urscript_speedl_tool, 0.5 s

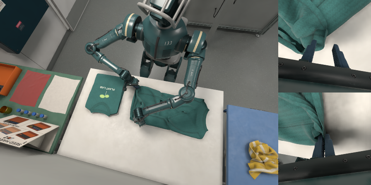R -84 1060 450, 37 93 -9, -90 38 21, 4. L -54 1024 155, -2 100 -8, 38 -7 -92, 42. Base. Camera 1886, -6 93 35, 100 6 0

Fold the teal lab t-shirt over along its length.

speedl(in_tool([0.000, 0.000, 0.000, 0.00, 0.00, 0.00]), a=5) # right
rq_move(246) # right
speedl(in_tool([0.005, -0.005, 0.054, 0.09, 0.07, -0.07]), a=5) # left
rq_move(159) # left
set_base([0.000, 0.000, 0.000])
